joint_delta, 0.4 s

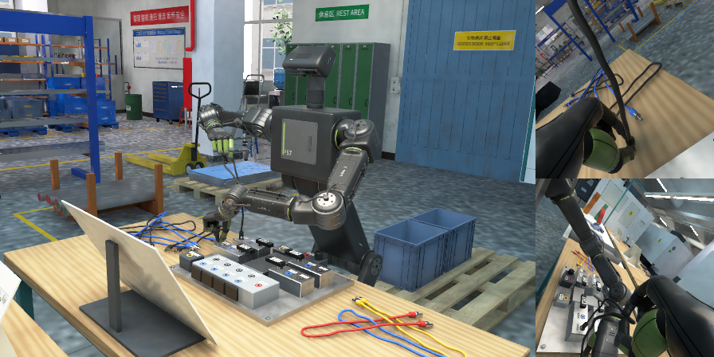R joints -46 90 53 144 117 -34 -23, 299 -140 284, 15 40 -91, 35 84 42, 0, tips 18 36 106, 19 53 108, 6 45 63, -10 43 56, -22 41 51. L joints 55 18 -79 94 80 -51 -29, 364 -107 36, -7 -13 -99, 8 99 -14, 1, tips 15 -35 124, 16 -58 125, 7 -44 71, -10 -40 63, -21 -39 57. Torso joints 454. Base. Camera 1358 1113 612, -69 -69 -23, -71 70 3

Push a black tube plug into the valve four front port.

Rt500506497i502493496m500500501r500500500l500500500 L500500500500500500500499t501488496i502512496m500500495r500500496l500500497 B500500500
